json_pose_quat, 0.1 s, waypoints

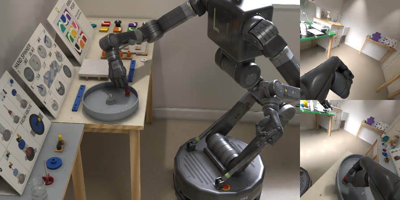R 533 -56 67, -26 14 -96, 31 95 5, 0, tips 15 43 125, 17 54 126, 6 43 69, -10 41 61, -21 40 55. L 290 608 164, 80 19 -57, 23 -97 0, 0, tips 21 -44 81, 17 -48 124, 6 -44 74, -10 -41 66, -22 -39 60. Base. Camera 1117 1516 1162, -33 -75 -57, -91 41 0
{"right": {"position": [0.533, -0.056, 0.067], "rotation": [0.139, -0.151, -0.978, -0.048], "gripper": 0.000, "thumb": [0.015, 0.043, 0.125], "index": [0.017, 0.054, 0.126], "middle": [0.006, 0.043, 0.069], "ring": [-0.010, 0.041, 0.061], "little": [-0.021, 0.040, 0.055]}, "left": {"position": [0.290, 0.608, 0.164], "rotation": [0.053, -0.879, -0.105, -0.461], "gripper": 0.000, "thumb": [0.021, -0.044, 0.081], "index": [0.017, -0.048, 0.124], "middle": [0.006, -0.044, 0.074], "ring": [-0.010, -0.041, 0.066], "little": [-0.022, -0.039, 0.060]}, "base": [0.000, 0.000, 0.000]}

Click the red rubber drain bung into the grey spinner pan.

{"right": {"position": [0.535, -0.055, 0.061], "thumb": [0.016, 0.048, 0.123], "index": [0.017, 0.050, 0.124]}, "left": {"position": [0.289, 0.608, 0.164], "rotation": [0.051, -0.880, -0.101, -0.461], "thumb": [0.021, -0.044, 0.080], "index": [0.018, -0.048, 0.124], "ring": [-0.010, -0.040, 0.067]}}
